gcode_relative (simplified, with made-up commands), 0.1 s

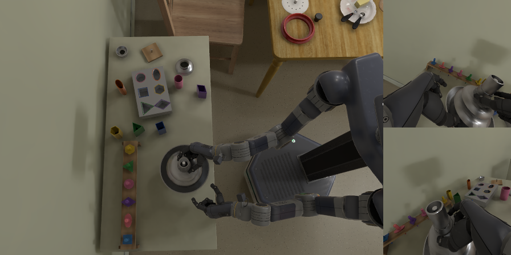R 633 -150 197, 71 32 -62, 41 -91 0, 31, tips 16 15 124, 17 76 125, 6 45 63, -10 43 56, -22 42 51. L 599 -19 196, 25 -77 -58, -95 -31 0, 51, tips 15 -2 125, 15 -92 125, 6 -43 74, -10 -40 66, -21 -39 60. Base. Camera 675 33 1499, -8 -24 -97, -95 31 1

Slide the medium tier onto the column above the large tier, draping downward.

T1 G91 G1 X0.0 Y-0.2 Z1.0 A0.0 B0.0 C0.0 S15.9
T1 M100 (thumb) -2.2 -16.2 5.2
T1 M100 (index) -2.6 15.6 7.1
T2 G91 G1 X0.0 Y0.0 Z0.0 A0.0 B0.0 C0.0 S51.2
